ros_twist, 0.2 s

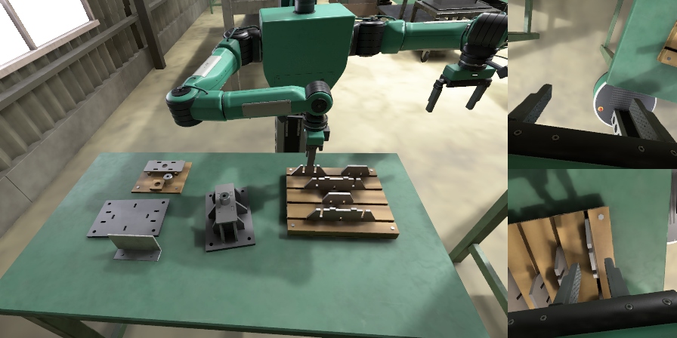R 507 -35 928, 0 -1 -100, -99 10 0, 34. L 450 386 1048, -1 0 -100, 0 -100 0, 110. Base. Camera 1129 -200 1476, -73 -2 -68, 3 100 -6

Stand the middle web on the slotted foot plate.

right_twist: {linear: {x: 0.002, y: 0.011, z: -0.089}, angular: {x: 0.03, y: -0.02, z: -0.04}}
right_gripper: {position: 0.025}
left_twist: {linear: {x: 0.000, y: 0.000, z: 0.000}, angular: {x: 0.00, y: 0.00, z: 0.00}}
left_gripper: {position: 0.110}
cmd_vel: {linear: {x: 0.000, y: 0.000}, angular: {z: 0.00}}
